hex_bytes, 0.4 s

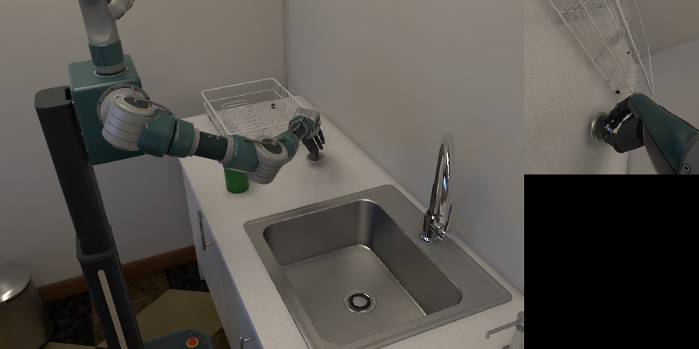R 134 864 1481, 40 91 11, -26 0 96, 12, tips 15 33 124, 21 61 126, 4 60 125, -12 54 122, -27 56 109. Camera 1818, -3 54 84, 100 6 0

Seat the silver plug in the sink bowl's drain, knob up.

7B23D26A3893801993FFF7FB80F7FF800800800800800800800800800800800800
